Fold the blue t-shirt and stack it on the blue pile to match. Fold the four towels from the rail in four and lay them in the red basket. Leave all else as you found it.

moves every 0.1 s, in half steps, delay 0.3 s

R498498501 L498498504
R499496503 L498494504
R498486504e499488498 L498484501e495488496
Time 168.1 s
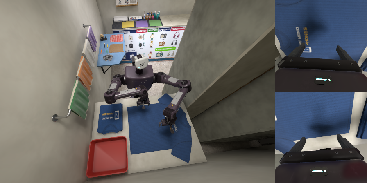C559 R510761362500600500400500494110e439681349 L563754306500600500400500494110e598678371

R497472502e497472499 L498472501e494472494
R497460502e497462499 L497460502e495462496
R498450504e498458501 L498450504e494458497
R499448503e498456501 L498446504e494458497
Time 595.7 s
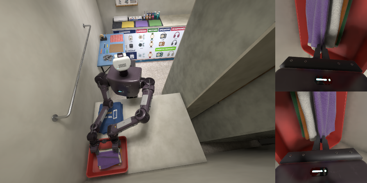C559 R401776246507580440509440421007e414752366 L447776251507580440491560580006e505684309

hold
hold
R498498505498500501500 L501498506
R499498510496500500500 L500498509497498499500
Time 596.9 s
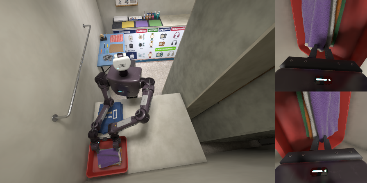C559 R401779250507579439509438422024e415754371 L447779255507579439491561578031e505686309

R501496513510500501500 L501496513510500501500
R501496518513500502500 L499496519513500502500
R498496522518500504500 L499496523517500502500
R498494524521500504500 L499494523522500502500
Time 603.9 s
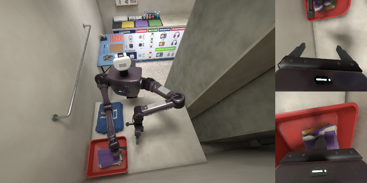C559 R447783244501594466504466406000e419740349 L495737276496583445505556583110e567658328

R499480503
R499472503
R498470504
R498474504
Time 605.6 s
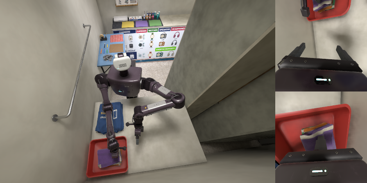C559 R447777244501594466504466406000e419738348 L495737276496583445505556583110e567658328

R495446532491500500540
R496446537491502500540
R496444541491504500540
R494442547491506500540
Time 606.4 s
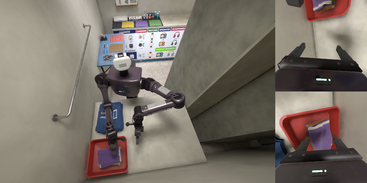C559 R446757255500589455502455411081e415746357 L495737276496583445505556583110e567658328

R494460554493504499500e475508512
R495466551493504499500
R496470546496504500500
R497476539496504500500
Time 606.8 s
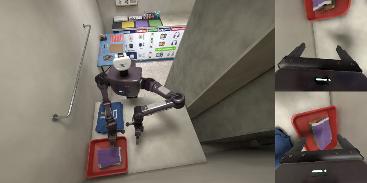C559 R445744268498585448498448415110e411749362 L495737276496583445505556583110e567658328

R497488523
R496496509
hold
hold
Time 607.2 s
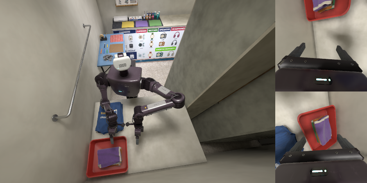C559 R444737278497583444495444417110e406751364 L495737276496583445505556583110e567658328

hold
hold
hold
hold
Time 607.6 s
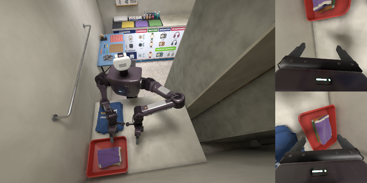C559 R444737279496583444495444417110e405751365 L495737276496583445505556583110e567658328

hold
hold
hold
hold
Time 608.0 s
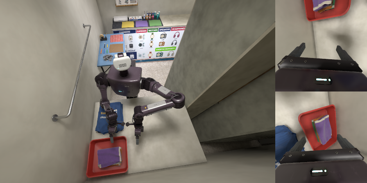C559 R444737279496583444495444417110e405751365 L495737276496583445505556583110e567658328

done
